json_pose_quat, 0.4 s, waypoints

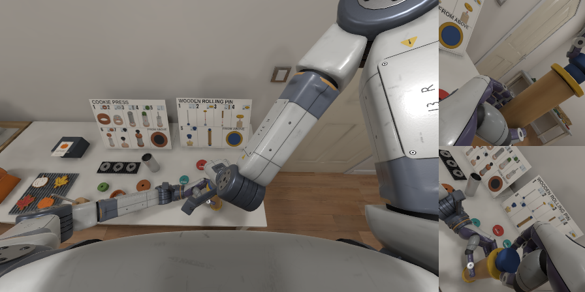R 305 16 297, -1 -1 -100, 90 43 -2, 23, tips 13 20 124, 14 72 124, 7 45 63, -11 43 56, -22 42 51. L 307 12 157, -50 -86 -4, -86 51 -2, 39, tips 15 -16 125, 21 -70 126, 5 -70 125, -11 -71 121, -28 -69 109. Base. Head 0 54. Camera 120 0 767, 58 0 -81, 0 -100 0
{"right": {"position": [0.305, 0.016, 0.297], "rotation": [0.003, -0.534, -0.845, 0.008], "gripper": 0.023, "thumb": [0.013, 0.020, 0.124], "index": [0.014, 0.072, 0.124], "middle": [0.007, 0.045, 0.063], "ring": [-0.011, 0.043, 0.056], "little": [-0.022, 0.042, 0.051]}, "left": {"position": [0.307, 0.012, 0.157], "rotation": [0.598, 0.352, -0.629, 0.351], "gripper": 0.039, "thumb": [0.015, -0.016, 0.125], "index": [0.021, -0.070, 0.126], "middle": [0.005, -0.070, 0.125], "ring": [-0.011, -0.071, 0.121], "little": [-0.028, -0.069, 0.109]}, "base": [0.000, 0.000, 0.000], "head": [-0.002, 0.949]}

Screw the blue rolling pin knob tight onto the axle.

{"right": {"position": [0.307, 0.016, 0.296], "rotation": [0.003, -0.527, -0.850, 0.008], "gripper": 0.008, "thumb": [0.023, 0.052, 0.114], "index": [0.019, 0.043, 0.115], "middle": [0.007, 0.045, 0.062]}, "left": {"position": [0.308, 0.012, 0.157], "gripper": 0.025, "thumb": [0.013, -0.049, 0.116], "index": [0.020, -0.056, 0.122], "middle": [0.005, -0.063, 0.122], "ring": [-0.011, -0.067, 0.120], "little": [-0.028, -0.065, 0.108]}}
